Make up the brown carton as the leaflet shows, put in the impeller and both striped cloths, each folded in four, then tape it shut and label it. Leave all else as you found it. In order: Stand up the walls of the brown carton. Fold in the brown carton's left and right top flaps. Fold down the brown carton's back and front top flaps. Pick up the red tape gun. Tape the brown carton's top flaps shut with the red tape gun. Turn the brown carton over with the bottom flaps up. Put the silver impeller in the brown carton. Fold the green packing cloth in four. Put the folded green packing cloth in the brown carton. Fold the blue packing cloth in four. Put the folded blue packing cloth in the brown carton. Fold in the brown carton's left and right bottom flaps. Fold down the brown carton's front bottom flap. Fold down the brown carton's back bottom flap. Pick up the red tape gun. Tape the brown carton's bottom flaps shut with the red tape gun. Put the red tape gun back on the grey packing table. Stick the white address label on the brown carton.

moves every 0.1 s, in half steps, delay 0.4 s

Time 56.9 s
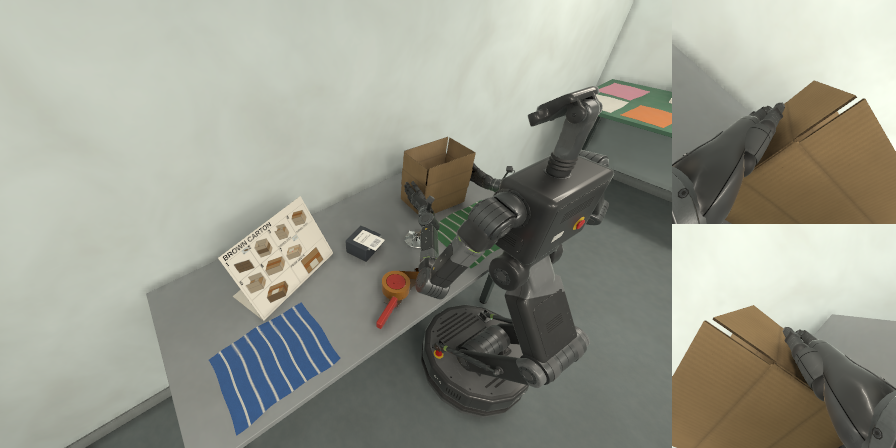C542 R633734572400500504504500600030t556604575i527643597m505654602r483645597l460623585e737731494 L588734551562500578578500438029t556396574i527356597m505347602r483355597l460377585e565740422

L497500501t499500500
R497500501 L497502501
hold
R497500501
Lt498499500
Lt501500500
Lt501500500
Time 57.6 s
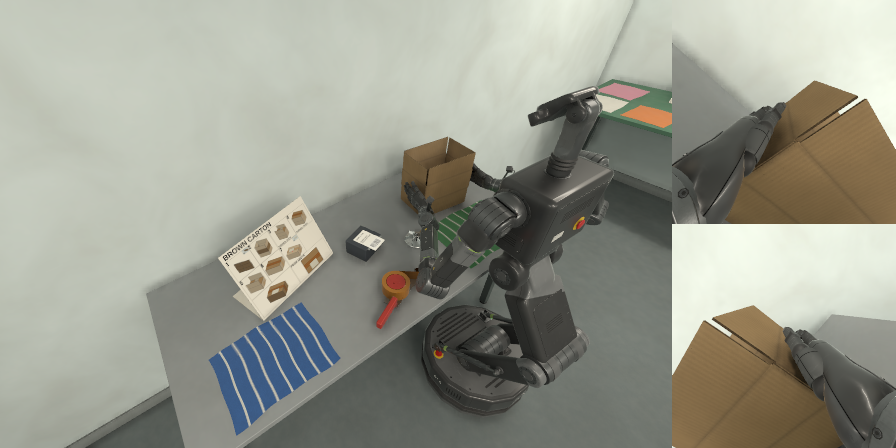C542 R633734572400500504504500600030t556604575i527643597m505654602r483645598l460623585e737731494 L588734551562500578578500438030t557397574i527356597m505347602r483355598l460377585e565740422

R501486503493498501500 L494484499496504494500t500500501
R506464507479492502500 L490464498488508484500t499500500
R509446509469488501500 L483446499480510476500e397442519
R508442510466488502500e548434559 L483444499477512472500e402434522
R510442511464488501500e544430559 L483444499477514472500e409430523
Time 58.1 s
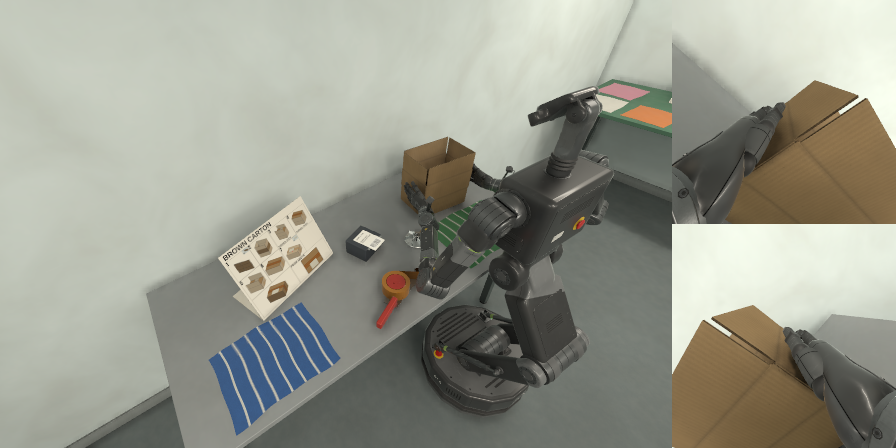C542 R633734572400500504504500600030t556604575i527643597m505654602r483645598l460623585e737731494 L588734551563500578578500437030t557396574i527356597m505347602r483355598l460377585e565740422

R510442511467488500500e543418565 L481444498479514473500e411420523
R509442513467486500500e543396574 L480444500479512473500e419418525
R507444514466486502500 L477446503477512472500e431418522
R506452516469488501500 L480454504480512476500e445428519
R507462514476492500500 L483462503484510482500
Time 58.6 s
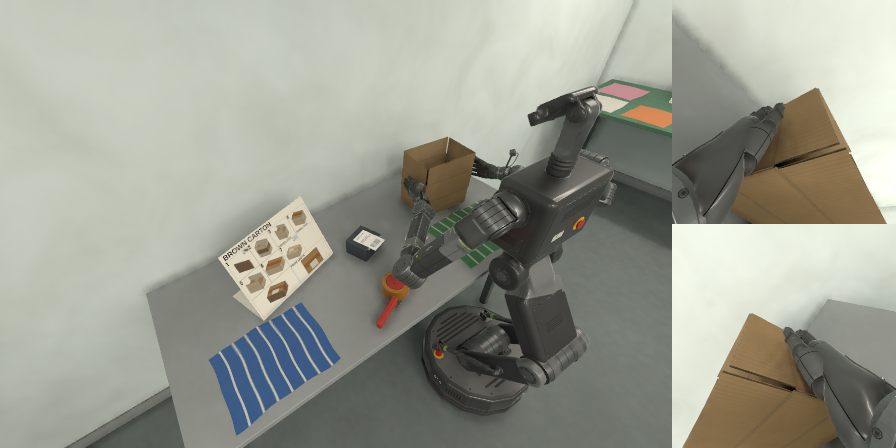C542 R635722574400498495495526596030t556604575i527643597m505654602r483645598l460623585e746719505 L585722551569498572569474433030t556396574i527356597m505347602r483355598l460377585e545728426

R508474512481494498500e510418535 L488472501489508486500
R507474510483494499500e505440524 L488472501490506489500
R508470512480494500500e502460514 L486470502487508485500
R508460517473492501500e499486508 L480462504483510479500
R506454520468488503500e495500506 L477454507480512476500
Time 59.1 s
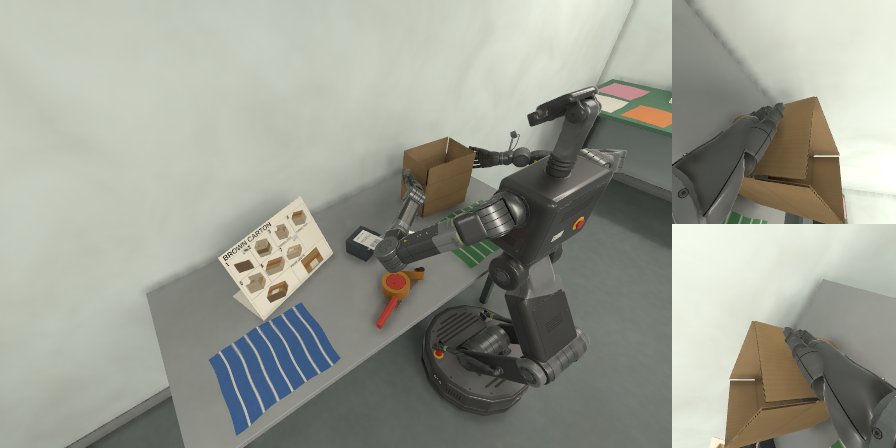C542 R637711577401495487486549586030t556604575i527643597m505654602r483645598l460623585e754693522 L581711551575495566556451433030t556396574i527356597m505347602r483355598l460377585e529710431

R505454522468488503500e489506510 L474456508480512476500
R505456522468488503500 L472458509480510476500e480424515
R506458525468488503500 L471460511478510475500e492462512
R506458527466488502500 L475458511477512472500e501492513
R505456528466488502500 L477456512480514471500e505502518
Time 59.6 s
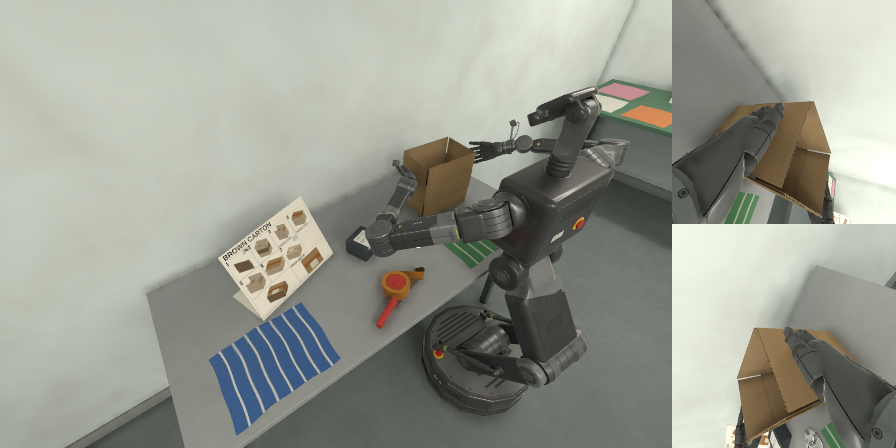C542 R639703581402491481480566572030t556604575i527643597m505654602r483645598l460623585e754685526 L577702553579491561541434437030t556396574i527356597m505347602r483355598l460377585e521693435

R505460528467488500500 L476460514480514471500
R505462528466488502500 L474462515479512473500
R503464528466488502500 L474464515479512473500
R502466529466488502500 L476464515479512473500
R502468529466488502500 L476468515480512471500
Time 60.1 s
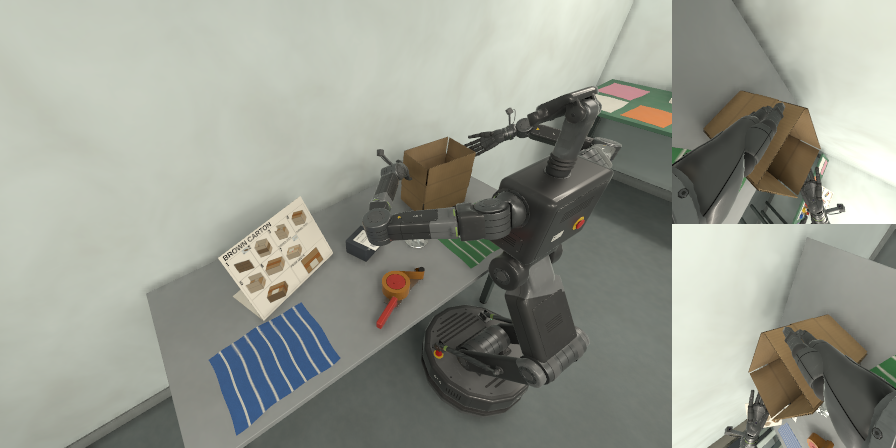C542 R641692588405483475472583549030t556604575i527643597m505654602r483645598l460623585e750687530 L571693556581484556520417447030t556396574i527356597m505347602r483355598l460377585e519683438

R502470529466488502500 L475470517479512473500
R502472525469488501500 L478474514480512476500
R500482515 L485480509490508484500
hold
R500496496500500500500
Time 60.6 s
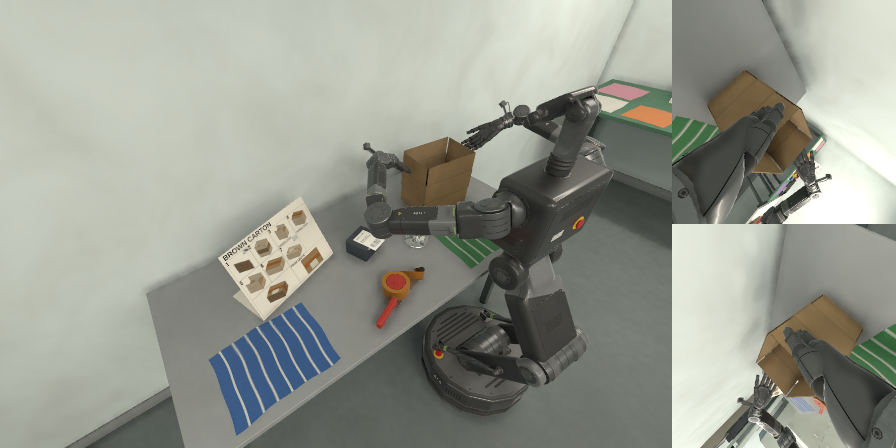C542 R642684595408473472467592520030t556604575i527643597m505654602r483645598l460623585e740688538 L564684560582474551494408462030t556396574i527356597m505347602r483355598l460377585e521683446

hold
R500498496
hold
R495500498 L503500499
R488498492 L512500503
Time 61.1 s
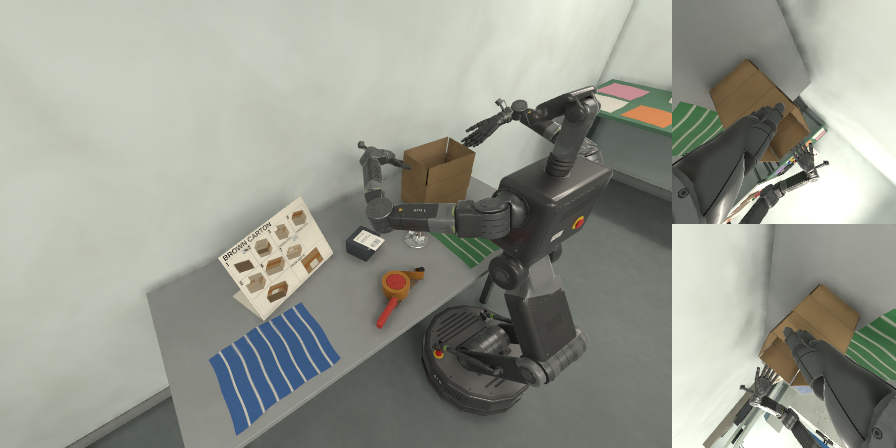C542 R642682598409470471467594508030t556604575i527643597m505654602r483645598l460623585e733688542 L562681562582470549484406469030t556396574i527356597m505347602r483355598l460377585e523683451

R480496487 L522498505
R474496484 L526498510
R474498484 L526496510499500502500
R472498483501500498500 L528498510
R468498483502500496500 L530496511498500504500
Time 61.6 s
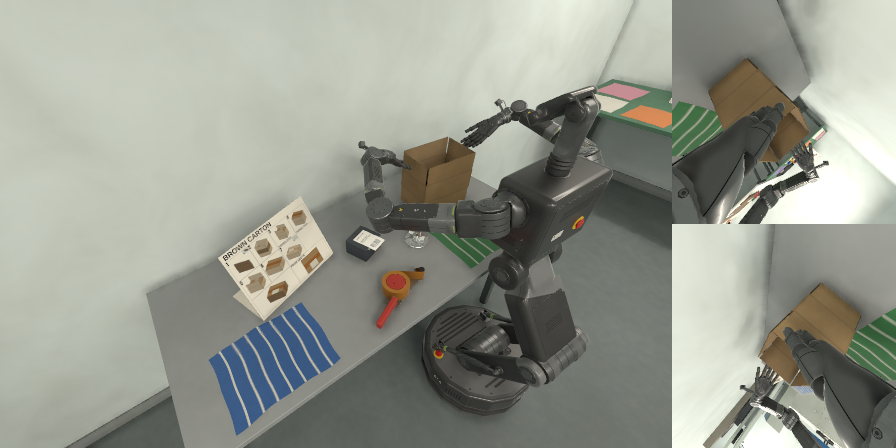C542 R641682598409470471466594508030t556604575i527643597m505654602r483645598l460623585e733688542 L563682562582470549484406469030t556396574i527356597m505347602r483355598l460377585e523683451

R464496482502500495500m500501498 L532498512498500504500
R466496483502500495500 L532496512498500505500
R471500482502500496500m499500500 L528502510498500504500m499501502
R474502484502500496500m499498502 L526502510498500504500
R474506484 L526506510499500502500m498502503e505492513
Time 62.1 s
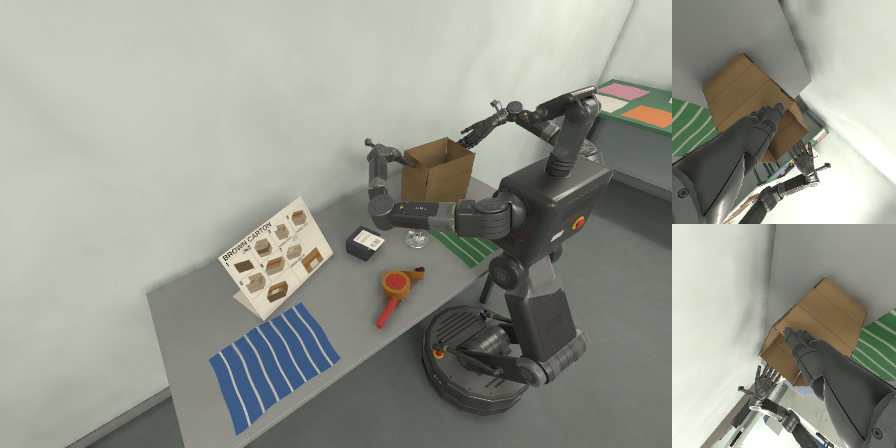C542 R634682595409472471468594509030t556604575i527643597m505654601r483645598l460623585e732689543 L570682566582472550486406470030t556396574i527356597m505346601r483355598l460377585e525683455

R473506486501500498500m498497504 L526506510499500502500m498502503
R473506486501498498500m497497503 L525506507499500502500m498503503
R473504486501498498500m497497504 L525506507499502502500m498503503
R472510483502498496500m497496505 L527512508497502501500
R469514482502500496500m498496505 L530516511497502503500
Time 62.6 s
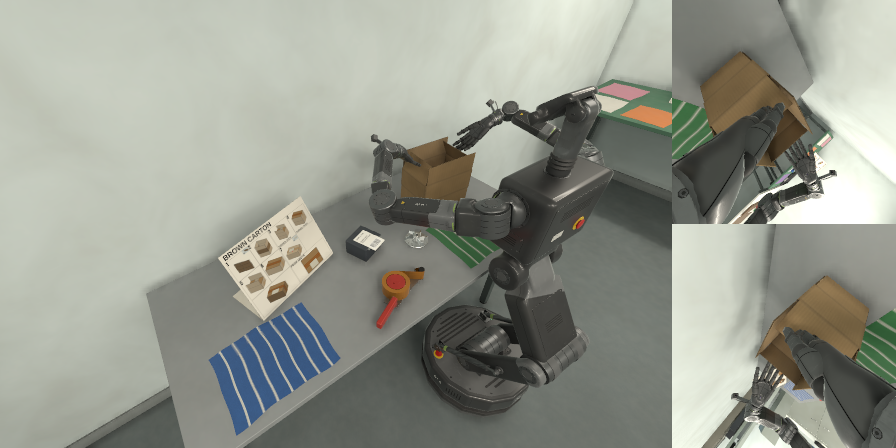C542 R628683592407477471473596511030t556604575i527643597m506655599r483645598l460623585e730688544 L576682569583477551491404472031t556396574i527356597m505345600r483355598l460377585e526680458

R469516482502500496500m498495506 L533518510498500504500m498504504
R469518482502500496500 L531518509498500504500m498504504
R472522483502500496500m498495505 L529522509498500504500m498504504
R474524484502500496500 L525522509498500504500m498503503
R476524485500498496500 L523526508498500504500m498503503
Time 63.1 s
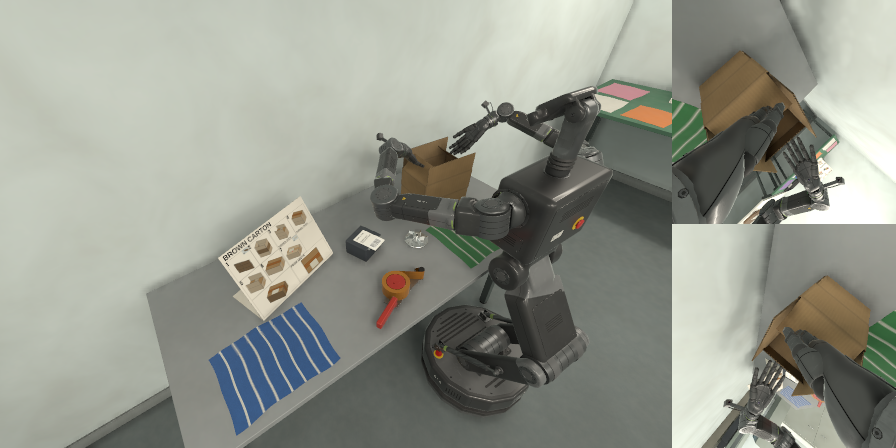C542 R622686589406483470478597514030t556604575i527643597m504655600r483645598l460623585e728688545 L581685571584483551496403475031t556396574i527356597m505345600r483355598l460377585e528678462

R478526486500498496500 L522528505497500503500
R481528489501500494500 L518530504496500505500
R484530491503500493500 L514530504495500506500m499499499
R484528491504500491500m499502498 L514528504496500509500m499498498r499503502
R486524492503500493500 L512526503497500507500m500497498
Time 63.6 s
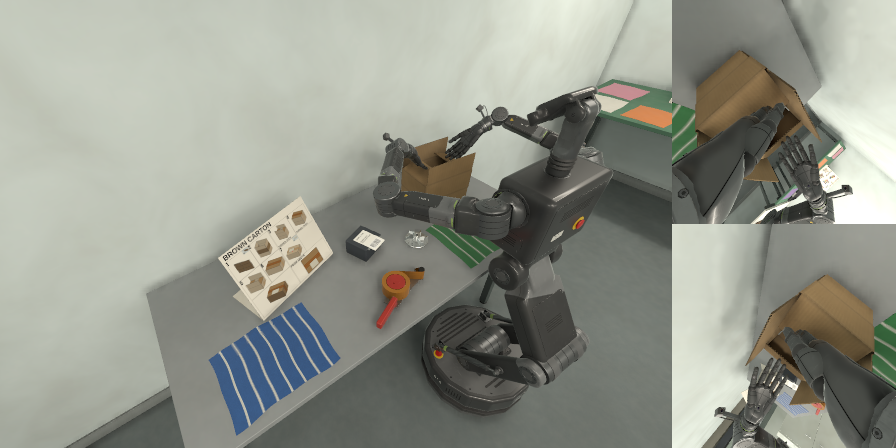C542 R617691586405488470483597516027t556604575i527643597m504649606r483645598l460623585e726689546 L587691574585488551501403476028t556396574i527356597m504351606r483355598l460377585e530677465

R492516494m499503497 L506518501m500497497r499499498
Rm499504496 Lm500496496r500497497
Rm499505495r499501499 Lm500495495
Rm500505494r500501499 Lm500494494
Rm500506493
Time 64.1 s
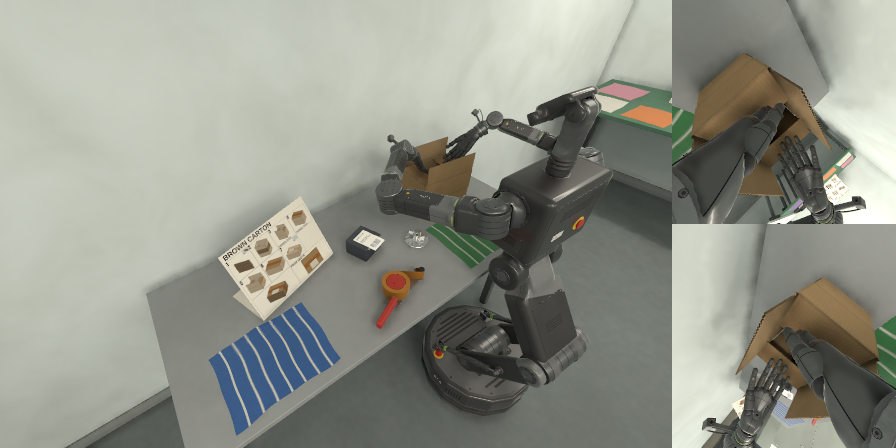C542 R613698585405495469489598519027t556604575i527643597m504649606r483644598l460623585e723690547 L591698575586496552507402480028t556396574i527356597m503351606r482358600l460377585e532677468

Rm500506493 Lm501493491
R501500498 L497500497m501492490
R501506498502500496500m500505493 L499506497498500504500m501493491
R499512497503500493500m500505494 L499512497498500505500
R499518497504500491500 L501518498496500509500m500497495
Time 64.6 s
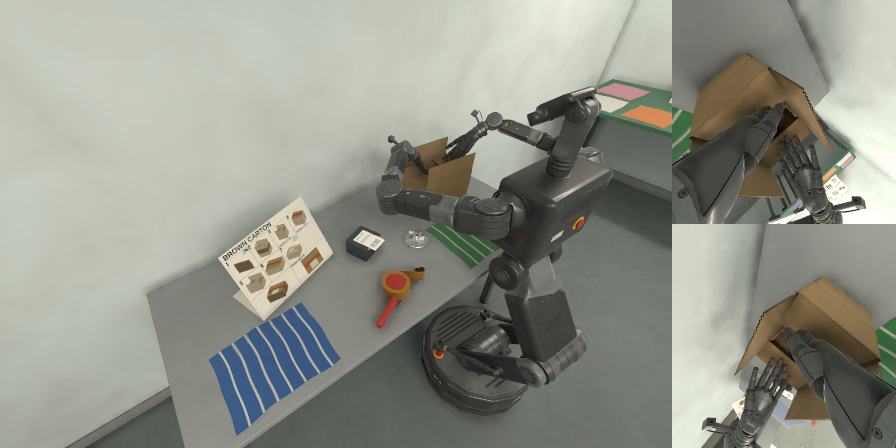C542 R613698585405495469489598519028t556604575i527643597m504651604r483645597l460623585e723690547 L591698575586495552507402480029t556396574i527356597m504349605r482355597l460377585e532678469

R497518497504500491500 L501520498496500509500
R497520497504500491500m500505494 L501520498496500509500m500496495
R497518497504500491500 L501518498496500509500m500497496
R499518497505500489500 L501518498496500509500m499497496
R501518498505500489500m500503496 L499520497495500511500m499496496
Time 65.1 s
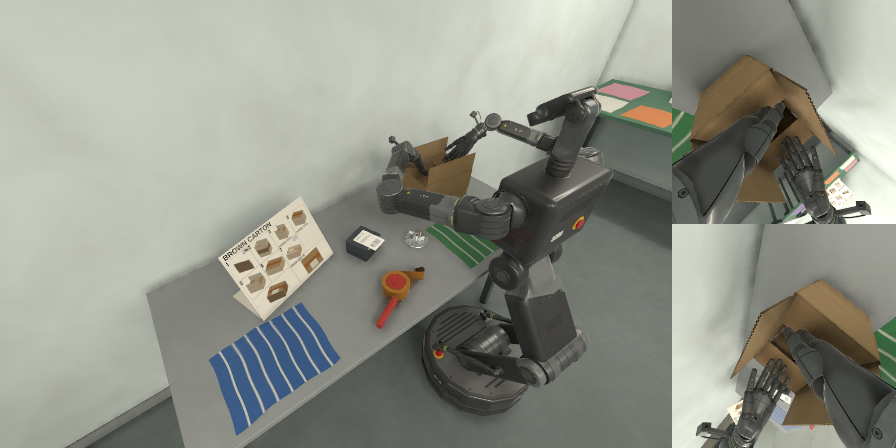C542 R612701584405499469492598520029t556604575i527643597m504653602r483645597l460623585e723690547 L592701576586499552510402481030t556396574i527356597m505347602r482355597l460377585e533678469

R501520498506500487500 L499522497495500511500e505484509
R501520498506502487500m500503496 L499520497494500513500e505482509
R501520498507500485500m500503495 L499520497494500513500m499496495
R503522499507500485500 L497522497493500515500m500497496
R502516501505500489500m499505493 L495518496
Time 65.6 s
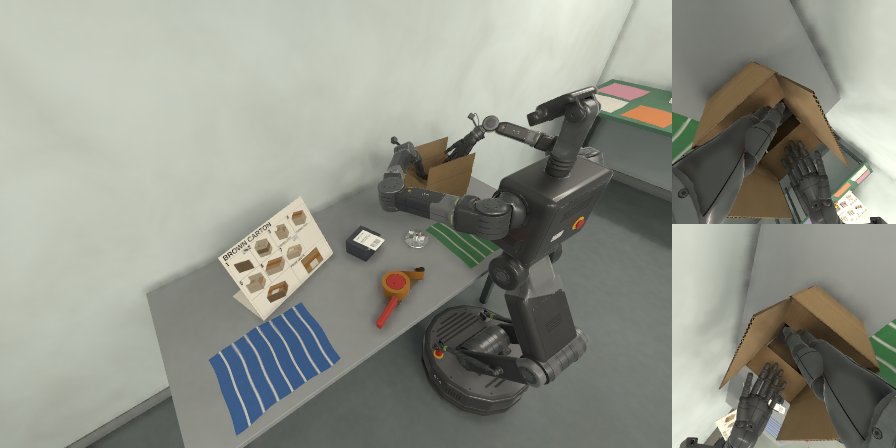C542 R612706584405507469500597523030t556604575i527643597m504654602r483645597l460623585e722690547 L592706576586508551518403485030t556396574i527356597m505346601r482355597l460377585e534676471

Rm499504494
Lm499498496
Rm500503496
Lm499497496
Rm500506494 Lm499497497
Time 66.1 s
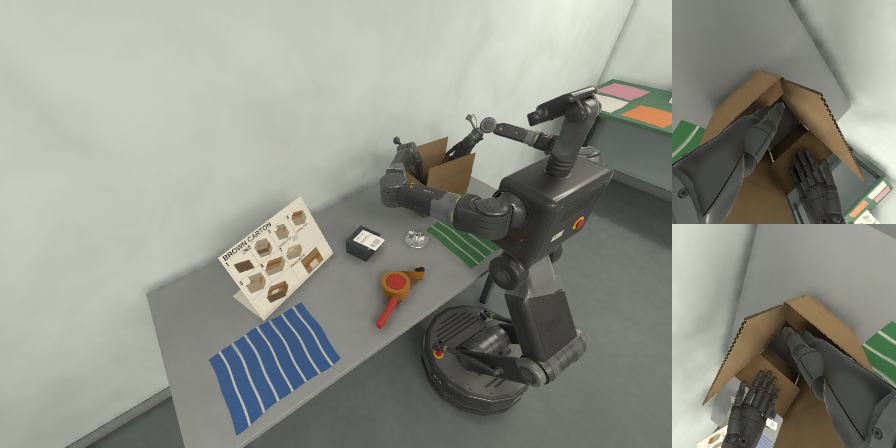C542 R612711584406518470509596528030t556604575i527643597m504654601r483645597l460623585e720689548 L592711576584518551527404489030t556396574i527356597m505346601r482355597l460377585e535673473

Rm500504495
Rm500502497 Lm499498497
Rm500501499
Rm500502498
Rm500501499 Lm499497497
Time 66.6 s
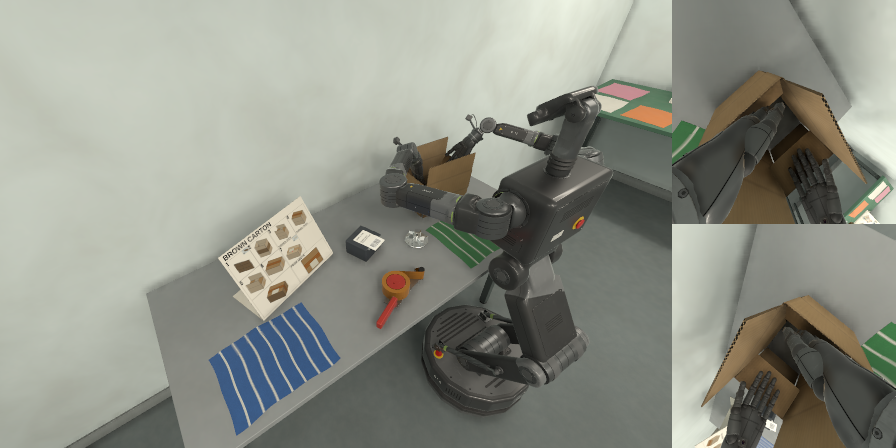C542 R612712584406518470509596528031t556604575i527643597m504656599r483645597l460623585e720689548 L592712576584518551527404489030t556396574i527356597m504346601r482355597l460377585e535674473

Rm500502498 L499496497
R495486496498500504500 L501486498502500496500m500497497
R493474492497500507500 L504472500503500493500
R491462491495500511500m500500499 L506464501505500489500
R493460492495500511500 L507462499505500489500m500499498
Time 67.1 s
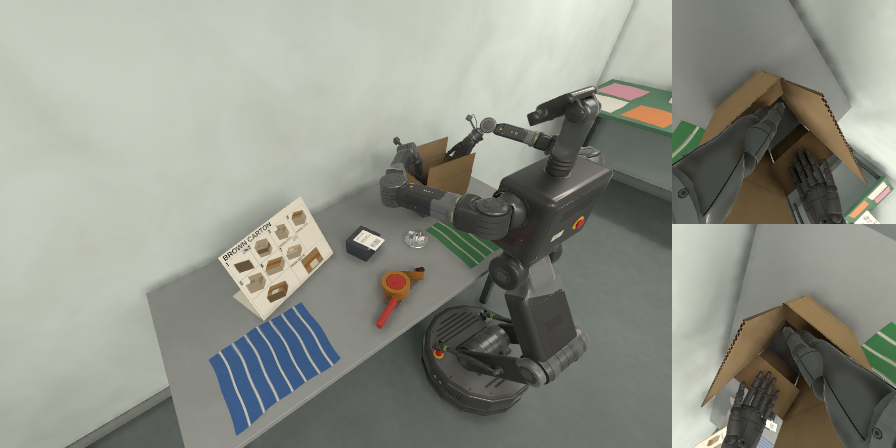C542 R612712584406518470509596528030t556604575i527643597m504654601r483645597l460623585e720689548 L592712576584518551527404489030t556396574i527356597m504346601r482355597l460377585e535674473

R497458497495500511500m500501498 L503458499505500489500m500500499
R501456498498500510500m500503496 L499454497505500489500m499499497
R504454500498500510500m500502497 L495452496504500491500
R504450500496500509500 L494452493504500491500m499498498
R510454502497500507500 L489452491503500493500m500498498
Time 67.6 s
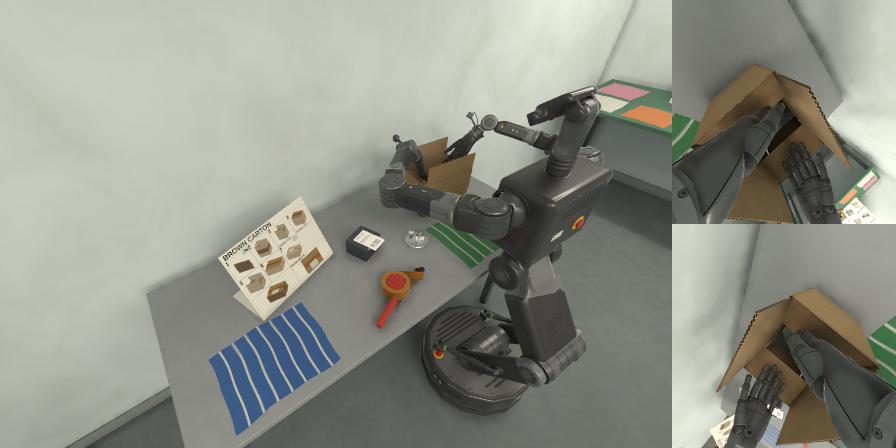C542 R611705584405510470502597524029t556604575i527643597m505653603r483645597l460623585e720689548 L593705576585510551520403486030t556396574i527356597m505346602r482355597l460377585e535674472

R517454506498500505500m499503497 L483456490505500494500m500501501
R521456507498500505500m500500501 L477456488504500495500m500501501e487484485
R521456507498500505500m500498503e511482500 L478458486502500495500m500501502
R517454506 L481454489
R512452503 L486454492
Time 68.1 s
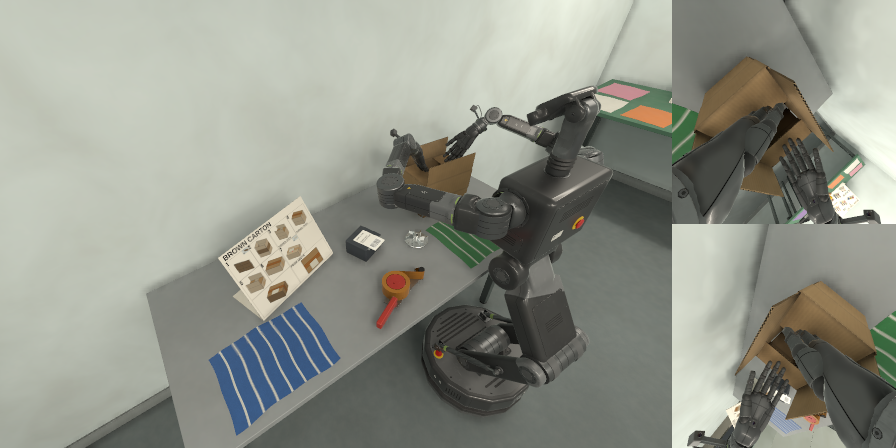C542 R612694584405502470495598521030t556604575i527643597m505655600r483645597l460623585e722687548 L592694576586502551513402483031t556396574i527356597m504345599r482355597l460377585e533672470

R508452501 L490450493
R508452501 L490452493
R508452501 L490450493
R508452501 L490454493
R505466498 L494468493
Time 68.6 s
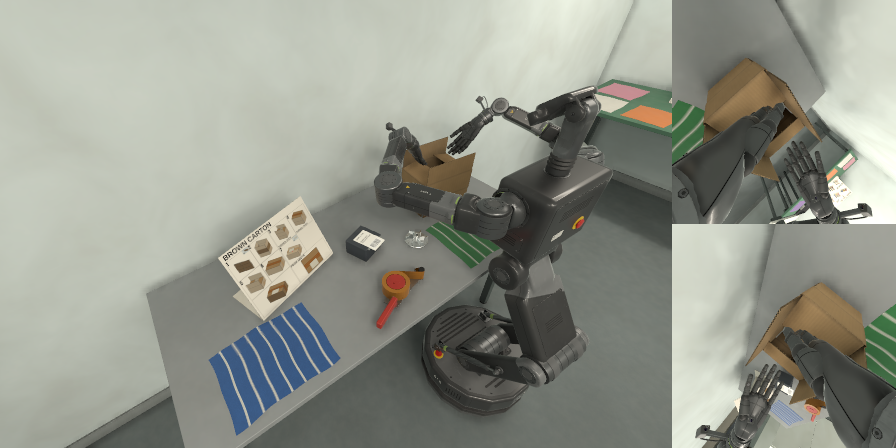C542 R617683587405499470493598520030t556604575i527643597m504654602r483645597l460623585e724683549 L587683574586499552510402482030t556396574i527356597m504346601r482355597l460377585e530668467

L496484494
hold
R499498497 L499498497
hold
hold
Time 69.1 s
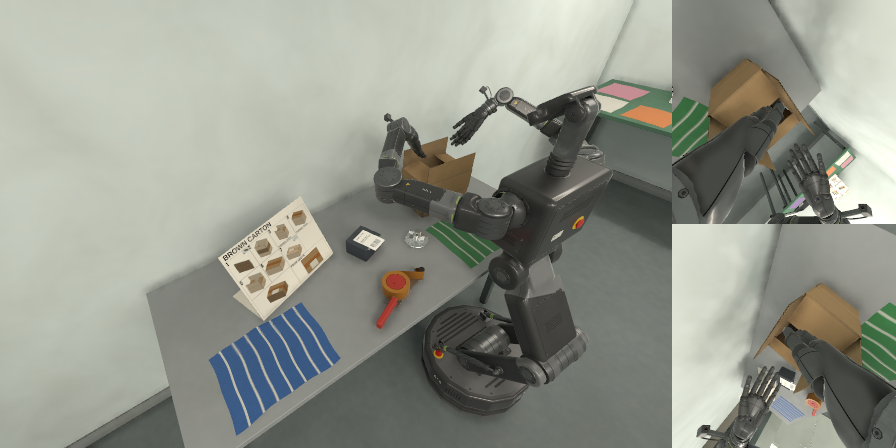C542 R619674587405499470493598520030t556604575i527643597m504654602r483645597l460623585e723679550 L585674573586499552510402482030t556396574i527356597m504346601r482355597l460377585e530664467

hold
R501496494 L501496494
hold
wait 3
R497496497499500502500
R495488491498500505500
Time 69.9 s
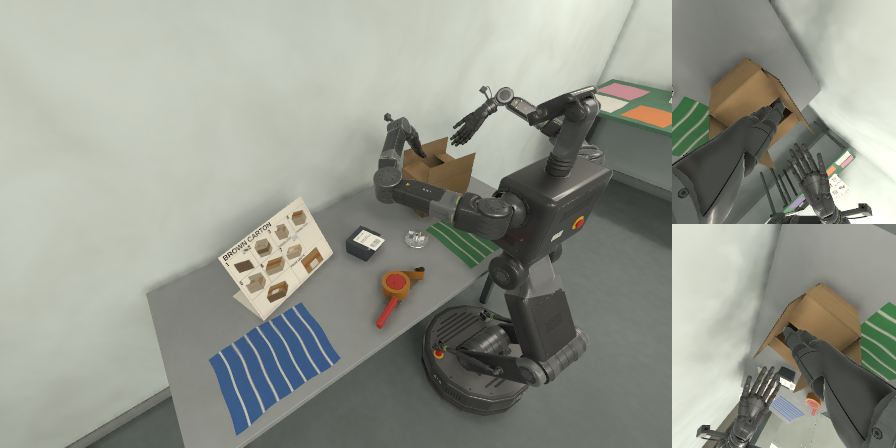C542 R619674587405499470493598520030t556604575i527643597m504654602r483645597l460623585e723679550 L586674572586499551510402482030t556396574i527356597m504346601r482355597l460377585e530663467

R490478484492500512500
R484466477486502518500e505498498
R479454473479504523500e508498497
R479440469474506528500e511498496
R478430462467506535500e508502497
R481420459459506538500e511504494
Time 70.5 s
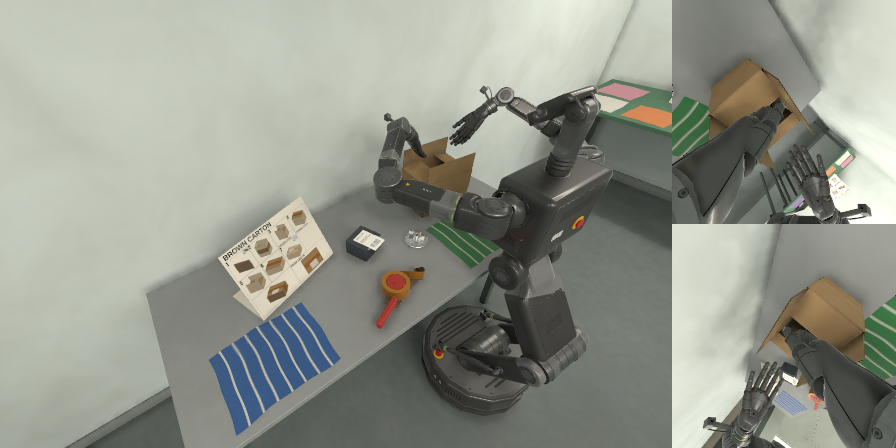C542 R618671586405493470488598517030t556604575i527643597m504654602r483645597l460623585e723679550 L585674572586499552510402482030t556396574i527356597m504346601r482355597l460377585e530663467

R486414459449506541500e511504494
R493408462440504541500e514502493
R498408466430504543500e517502492
R505412474422504542500e518504490
R510418483414504540500e518504490
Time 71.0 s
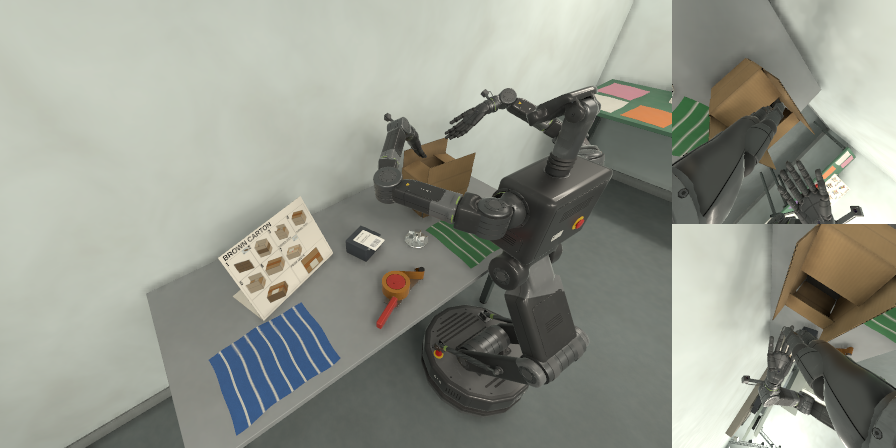C542 R613654578410461481462592491030t556604575i527643597m504653602r483645597l460623585e726679549 L585674572586499551510402482030t556396574i527356597m504346601r482355597l460377585e530664467

R518428495407504537500e518502490
R524436506397502535500e518502490
R529448518389502531500e518500490
R530464522382500528500e518498490
R529490519382498524500e520496489
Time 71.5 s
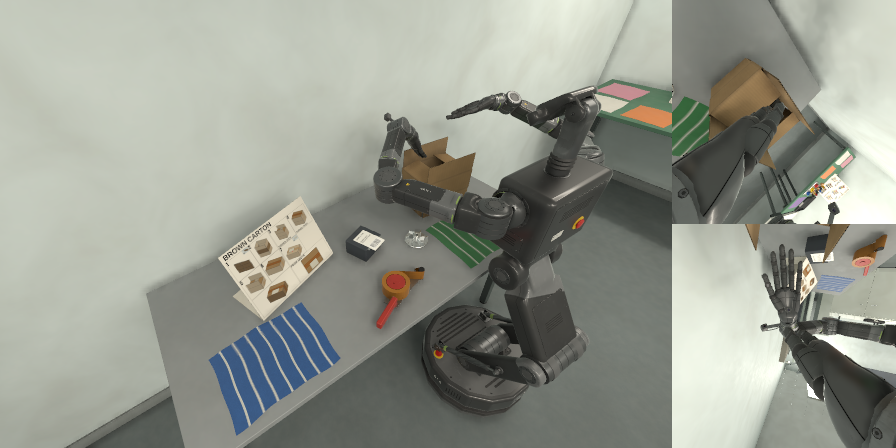C542 R614632574429433521435552445030t556604575i527643597m504653602r483645597l460623585e730679547 L585674572586499551510402482030t556396574i527356597m504346601r482355597l460377585e530663467

R523514512379496520500e520498489
R519542502380496514500e518500488
R512562488381496506500e516500490
R510578472386498499500
R511590457391500495500
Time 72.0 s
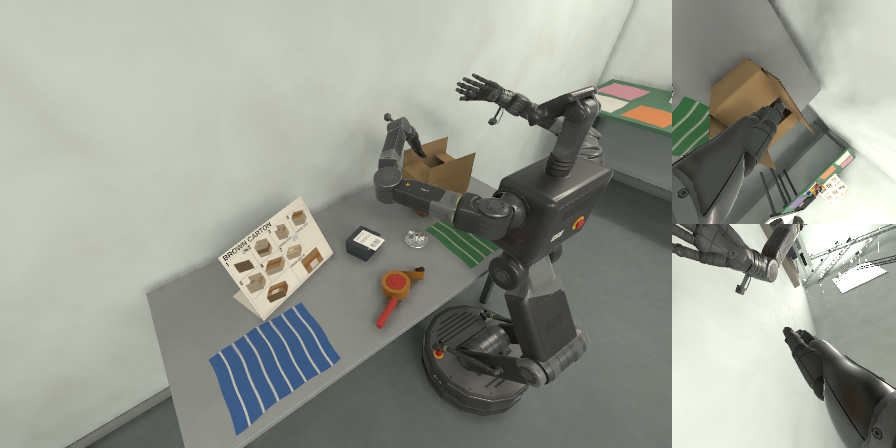C542 R621625581442467574431472433030t556604575i527643597m505653602r483645597l460623585e735678544 L585674572586499551510402482030t556396574i527356597m504346601r482355597l460377585e530664467

R513596442397502489500
R516598430404502483500e515496491
R522594422413504479500e514498493
R526588417423504476500e510498493
R531582417430506475500e510496493
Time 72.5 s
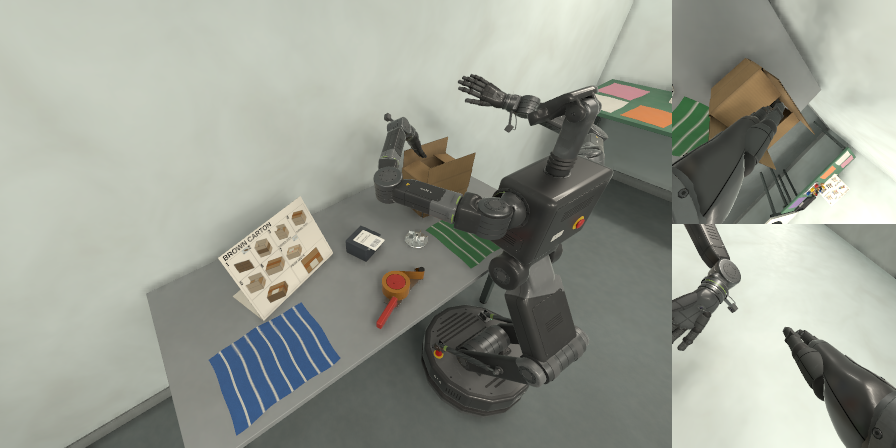C542 R625646576441541570432428486030t556604575i527643597m505653602r483645597l460623585e739677541 L585674572586499551510402482030t556396574i527356597m504346601r482355597l460377585e530663467

R533570423441506476500e510496493
R535560428450506475500e507496494
R532548438460506476500
R527538449468504479500
R522528460477502483500
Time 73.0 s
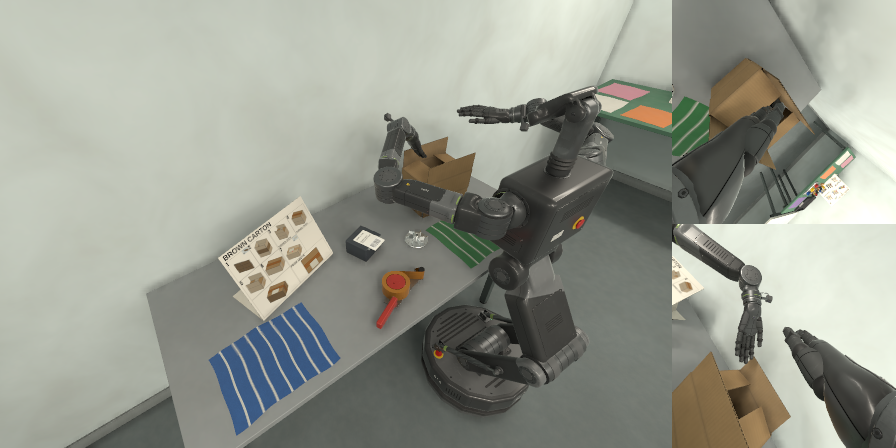C542 R632670556455585528422448534030t556604575i527643597m505653602r483645597l460623585e743676539 L585674572586499551510402482030t556396574i527356597m504346601r482355597l460377585e530664467

R517516472485502489500
R510506483492502494500
hold
hold
hold
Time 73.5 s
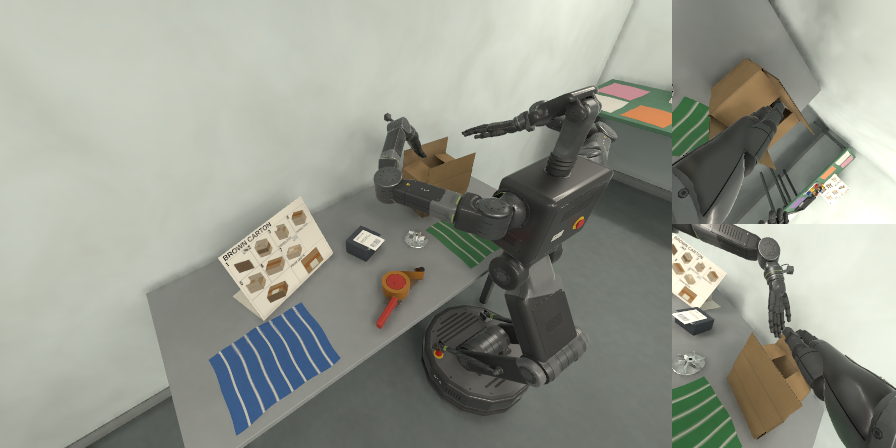C542 R639681543471596503417473548030t556604575i527643597m505653602r483645597l460623585e745675538 L585674572586499552510402482030t556396574i527356597m504346601r482355597l460377585e530664467

R496500494498500499500 L503496497506510507500
R495504491 L510494498513520515500
R494506489497502497500 L512494497516528518500
R494506489497502497500 L512496497516528518500
R494504489497504497500 L511496496516528518500
R494504489496502498500 L511496494516528518500
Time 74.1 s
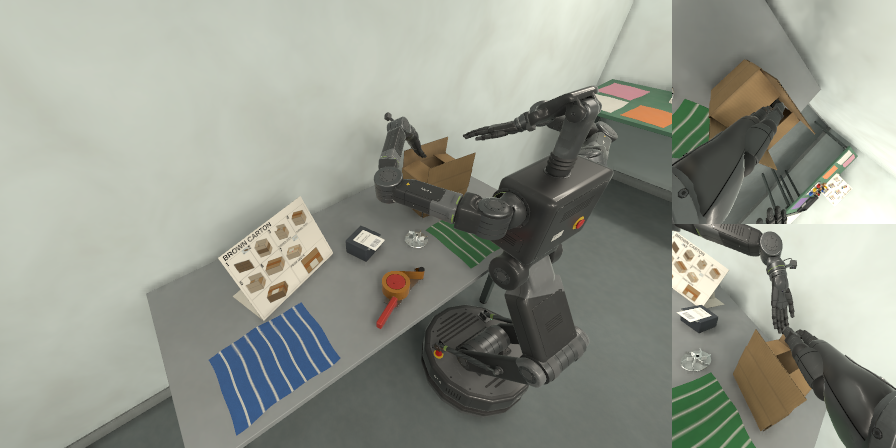C542 R640682541473596499416477550030t556604575i527643597m505653602r483645597l460623585e745675538 L586673572588501548512403479030t556396574i527356597m504346601r482355597l460377585e530664467

R494504489497502497500 L508496493516528518500
R494506489495502496500 L507496494516526518500
R494504489 L507498494517526516500
R494506489496502498500 L504500495516526518500
R494504489496502498500 L505502494516528518500e514490513
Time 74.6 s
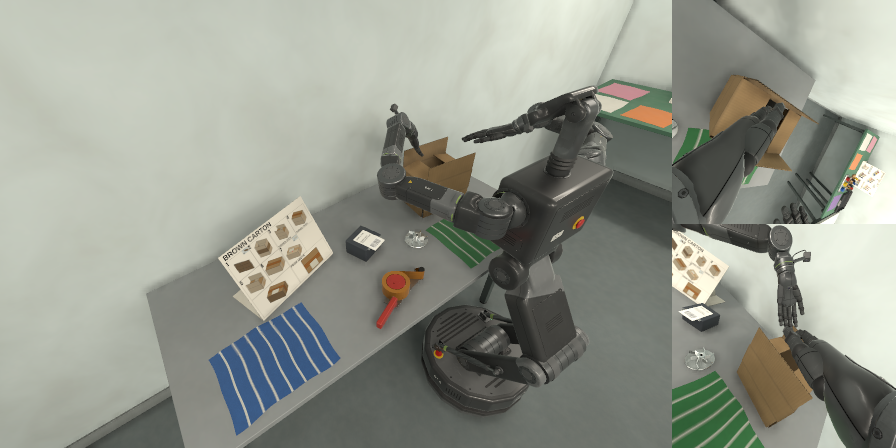C542 R639684539475597497417480552030t556604575i527643597m505653602r483645597l460623585e742676540 L589673571596510527520409463030t556396574i527356597m504346601r482355597l460377585e534664472

R494506489495504498500 L503500493516528518500
R494504489495504496500 L503502493516528518500
R494504489 L501502494516528518500
R493504490497502497500 L498502495516526518500
R494506489496502498500 L498504495516526518500
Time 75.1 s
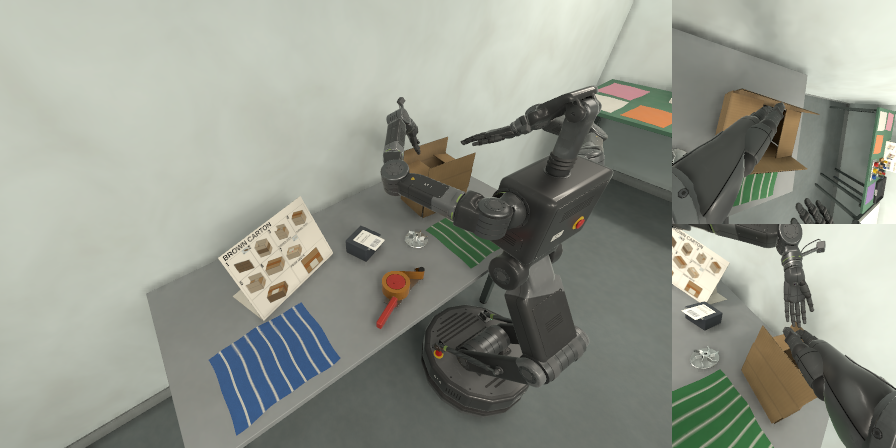C542 R638686537477597494418484554030t556604575i527643597m505653602r483645597l460623585e739677542 L591674570597522507523419446030t556396574i527356597m504346601r482355597l460377585e537663476

R494504489495502498500 L496504494516526518500
R494506489497502497500 L496506494516528518500
R493504490497502497500 L494506495516528518500
R494504489496502498500 L494506495516528518500
R494504489496502498500 L493504497516526518500
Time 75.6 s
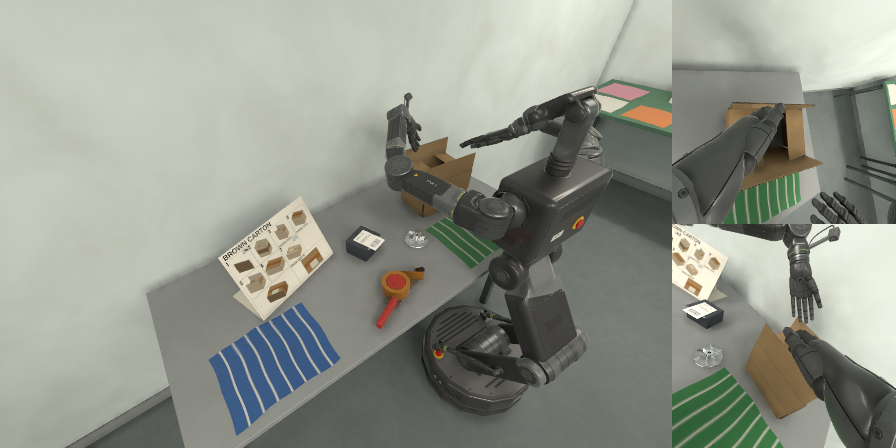C542 R636688535479597491419488557030t556604575i527643597m505653602r483645597l460623585e735678544 L591676568592537489520430431030t556396574i527356597m504346601r482355597l460377585e541661479

R494506489497502497500 L491504496516526518500
R494506489495502496500 L490506498516526518500
R493504490495502496500 L490508498514528517500
R493504490496502498500 L487508499514528517500
R493504490496502498500 L487506499516528518500
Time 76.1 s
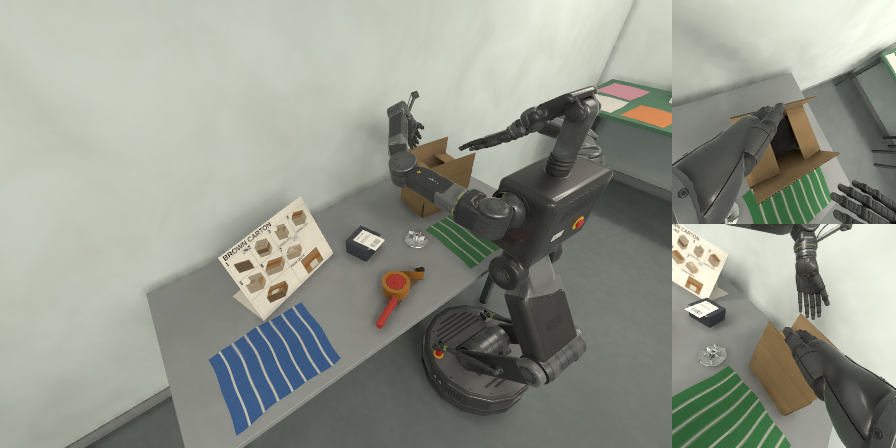C542 R635689533481598489419491558030t556604575i527643597m505653602r483645597l460623585e732679545 L589679568581553475512443419030t556396574i527356597m504346601r482355597l460377585e544659482

R494506489496502498500 L485506500518526519500
R492504488497504497500 L486506502516526518500
R492504488497504497500 L483506503516526518500
R493504490497502497500 L483506503516528518500
R493506490495502498500 L483506503516528518500
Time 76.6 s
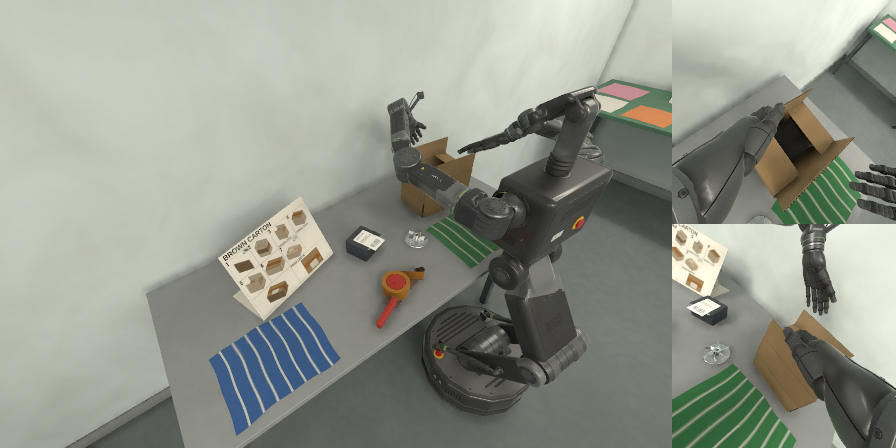C542 R634691531484598485420496560030t556604575i527643597m505653602r483645597l460623585e729679547 L585682568565568466500455411030t556396574i527356597m504346601r482355597l460377585e549657486

R494506489 L480506504516528518500
R494506489497502497500 L480506506516526518500
R492506490495502496500 L481508507514524517500
R481512489490506493500 L497514507507506514500
R470520489484508491500 L511522509498488510500
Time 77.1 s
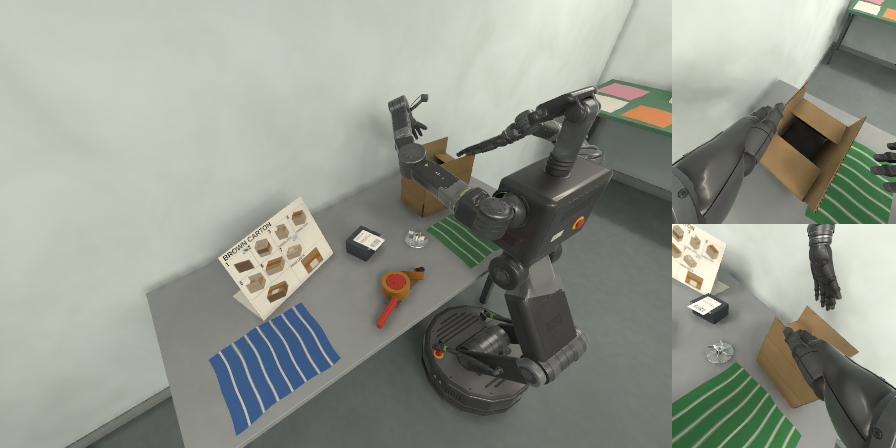C542 R633693529486597482422500562030t556604575i527643597m505653602r483645597l460623585e725680549 L581684569545581463485466407030t556396574i527356597m504346601r482355597l460377585e553655488

R463526490483510488500 L521530512493476506500
R460526491482510487500 L523530512491472505500
R460526491481510489500 L523530512491472505500
R463524490483508490500 L524528511493474506500
R477516492490506493500 L516518507496484505500e510496507
